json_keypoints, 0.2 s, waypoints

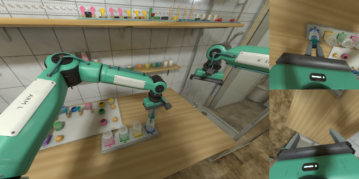R 582 -363 1167, 0 0 -100, 47 88 0, 110. L 515 -94 1036, -1 1 -100, -32 95 1, 14. Base. Camera 145 0 1459, 83 2 -55, 3 -100 0
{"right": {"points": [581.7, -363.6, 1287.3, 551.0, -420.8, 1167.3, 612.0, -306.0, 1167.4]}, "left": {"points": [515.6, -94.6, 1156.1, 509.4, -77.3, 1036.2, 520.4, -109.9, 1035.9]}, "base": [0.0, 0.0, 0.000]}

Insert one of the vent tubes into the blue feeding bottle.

{"right": {"points": [581.1, -364.2, 1287.4, 550.4, -421.4, 1167.4, 611.5, -306.6, 1167.5]}, "left": {"points": [514.8, -94.6, 1136.3, 509.9, -80.8, 1016.4, 518.7, -106.7, 1016.1]}, "base": [0.3, 0.0, 0.000]}
